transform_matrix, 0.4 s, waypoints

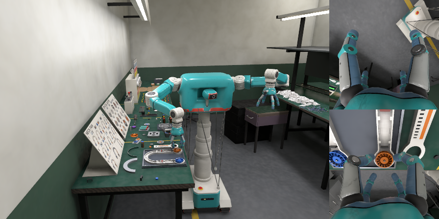R 543 -289 866, 0 0 -100, -72 69 0, 57, tips 0 -36 124, 35 0 123, 0 35 123, -35 0 123. L 394 359 1071, 0 0 -100, 0 -100 0, 126, tips 0 73 123, 73 0 123, 0 -73 123, -73 0 123. Base. Camera 1865 -401 1516, -96 3 -30, 3 100 -2
right matrix: -0.694 -0.720 -0.003 0.543 -0.720 0.694 0.001 -0.289 0.001 0.003 -1.000 0.866; gripper: 0.057; thumb: 0.000 -0.036 0.124; index: 0.035 0.000 0.123; middle: 0.000 0.035 0.123; ring: -0.035 0.000 0.123
left matrix: 1.000 0.001 -0.002 0.394 0.001 -1.000 0.000 0.359 -0.002 0.000 -1.000 1.071; gripper: 0.126; thumb: 0.000 0.073 0.123; index: 0.073 0.000 0.123; middle: 0.000 -0.073 0.123; ring: -0.073 0.000 0.123
base: 0.000 0.000 0.000

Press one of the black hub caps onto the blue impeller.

right matrix: -0.694 -0.720 0.004 0.543 -0.720 0.694 0.002 -0.289 -0.004 -0.002 -1.000 0.870; gripper: 0.058; index: 0.036 0.000 0.123; ring: -0.036 0.000 0.123
